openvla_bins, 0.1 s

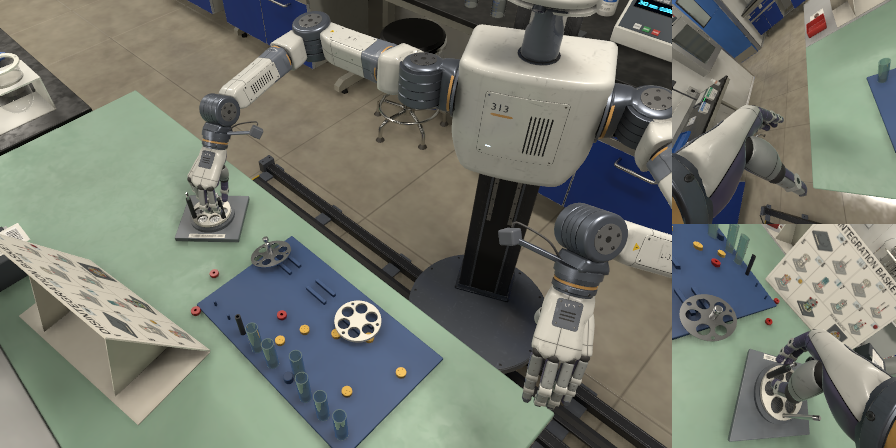R -280 -51 1320, 5 70 72, -37 68 -63, 25, tips 15 27 124, 24 67 126, 6 67 125, -10 40 66, -21 39 60. L 308 211 838, 6 67 74, 36 -70 61, 96, tips 15 12 123, 21 -106 124, 4 -106 125, -13 -107 122, -28 -104 102. Base. Camera 1008, -6 -67 -74

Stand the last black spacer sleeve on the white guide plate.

127 121 120 128 128 128 68 128 128 128 128 128 128 128 128 128 128 128 128 128 128 128 128 128 128 128 128 128 255 128 128 128 128 128 128 128 128 128 128 128 128 128 128 128 128 128 128
